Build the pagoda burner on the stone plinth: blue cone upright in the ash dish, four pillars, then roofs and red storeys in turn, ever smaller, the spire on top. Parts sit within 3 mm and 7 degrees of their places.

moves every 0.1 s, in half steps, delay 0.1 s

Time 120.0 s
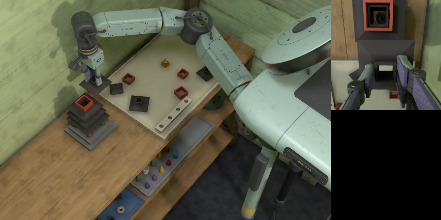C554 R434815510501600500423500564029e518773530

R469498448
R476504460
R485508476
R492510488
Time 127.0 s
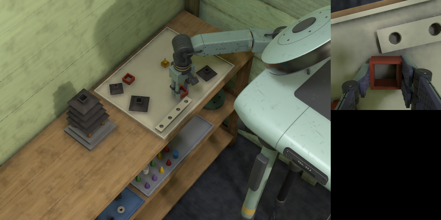C554 R512863538500600500421500439039e603807547

R456448479500518500500
R436442471502528499500
R423442465500536500500
R418440462500538500500
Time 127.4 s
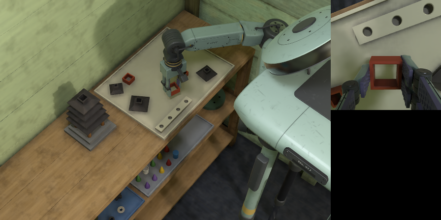C554 R501852533500600500410500455039e588800551

R418442462500538500500e401464510
R418444462500538500500
R417442461498540501500
R421442462500538503500
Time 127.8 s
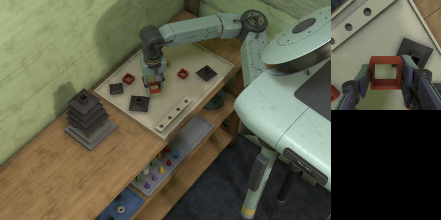C554 R483839525501600500402501482039e568791552

R418440462500538503500
R418442462500538500500
R418442462500538500500
R419444464501538502500
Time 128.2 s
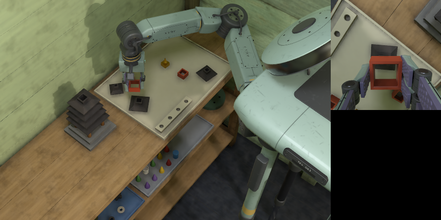C554 R466827517501600500400501510039e549782548

R418444462501540502500
R418450462501538502500
R418456462500538503500
R419466464500538503500
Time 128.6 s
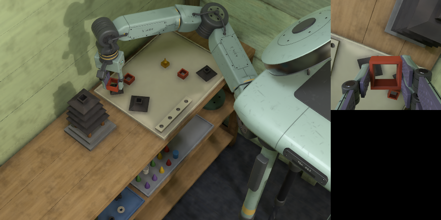C554 R449816509501600500407501538039e532774538

R422478464501538502500
R426486466501534502500
R434494469501530502500
R448500479501522502500
